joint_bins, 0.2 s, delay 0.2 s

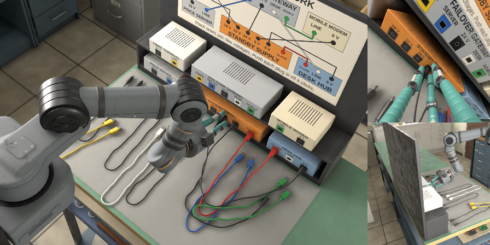R joints -1 38 93 110 111 108 -138, 677 -135 57, 94 0 -34, 34 0 94, 25. Torso joints 909. Base. Camera -137 -605 1257, 48 36 -80, 64 -77 4

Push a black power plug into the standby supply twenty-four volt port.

129 146 128 147 104 141 102 49 128 128 128 128
